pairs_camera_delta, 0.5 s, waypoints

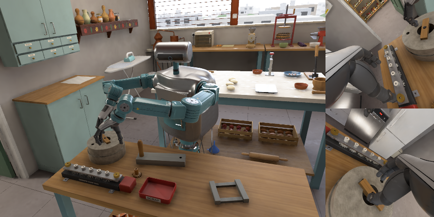R -317 117 1235, 6 92 40, -64 34 -69, 48, tips 15 16 124, 21 78 125, 4 79 125. L -244 154 1012, 7 92 40, 99 -2 -13, 83, tips 15 2 125, 21 -96 125, 4 -96 125. Base. Camera 756, -7 -91 -40

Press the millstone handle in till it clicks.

R: position x=+98 y=-3 z=-46 rotation rx=-1.2 ry=-18.7 rz=-8.7 grip=+1 thumb thumb_x=+0 thumb_y=+0 thumb_z=+0 index index_x=+0 index_y=+0 index_z=+0 middle middle_x=+0 middle_y=+0 middle_z=+0 | L: position x=+4 y=+2 z=-3 rotation rx=+0.0 ry=+0.0 rz=-0.2 grip=+1 thumb thumb_x=+0 thumb_y=+0 thumb_z=+0 index index_x=+0 index_y=-1 index_z=+0 | base forward=+0 left=+0 turn_left=+0.0
